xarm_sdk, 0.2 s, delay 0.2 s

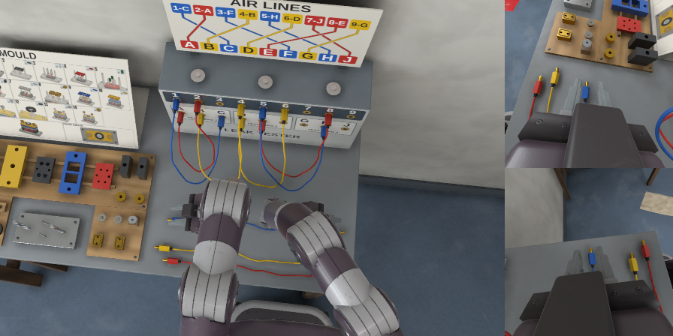R 405 -88 72, 4 -72 -69, -100 -6 0, 27. L 392 332 70, -1 73 -68, 100 0 -1, 27. Base. Camera 137 97 1487, 28 3 -96, 11 -99 0
right.set_servo_cartesian([405.5, -87.6, 72.1, -179.9, -46.4, -86.6])
right.set_gripper_position(247)
left.set_servo_cartesian([392.1, 332.0, 70.2, -179.2, -46.8, 89.4])
left.set_gripper_position(247)
base.move(0.0, 0.0, 0.0)

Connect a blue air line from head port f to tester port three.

right.set_servo_cartesian([405.2, -89.3, 69.0, -180.2, -46.4, -87.7])
left.set_servo_cartesian([391.2, 330.0, 67.3, -179.1, -46.5, 91.2])
base.move(0.2, 0.0, 0.0)
